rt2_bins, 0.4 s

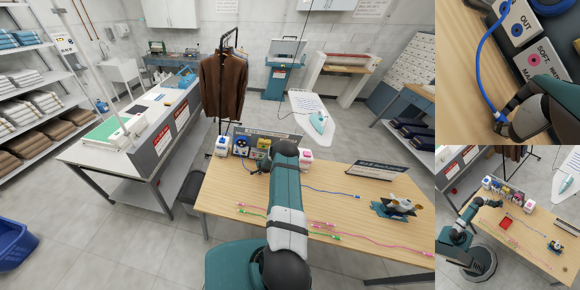R 658 -195 818, -1 -19 -98, 100 -7 0, 5, tips 15 31 124, 16 59 126, 6 44 67. Base. Camera 22 167 1726, 72 -5 -69, -7 -100 0

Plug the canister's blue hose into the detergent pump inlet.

0 131 136 126 92 130 173 255 128 128 128 128 128 128 128 127 129 128 128 128
